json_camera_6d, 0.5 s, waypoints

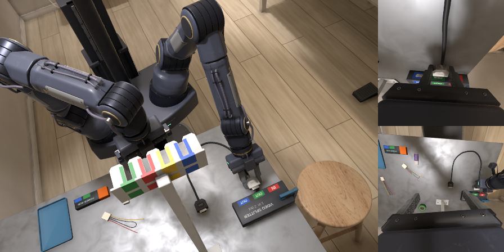R -97 80 771, 16 55 82, 85 -50 17, 110. L 208 184 985, 32 85 42, 92 -39 9, 39. Camera 961, -16 -55 -82
{"right": {"position": [-0.097, 0.080, 0.771], "rotation": [-0.503, -0.667, 0.549, 0.849, -0.499, 0.173], "gripper": 0.110}, "left": {"position": [0.208, 0.184, 0.985], "rotation": [-0.238, -0.356, 0.904, 0.916, -0.391, 0.087], "gripper": 0.039}}

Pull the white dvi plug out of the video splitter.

{"right": {"position": [-0.097, 0.081, 0.771], "rotation": [-0.502, -0.667, 0.550, 0.850, -0.498, 0.172], "gripper": 0.110}, "left": {"position": [0.249, 0.168, 0.988], "rotation": [-0.239, -0.357, 0.903, 0.916, -0.391, 0.088], "gripper": 0.029}}
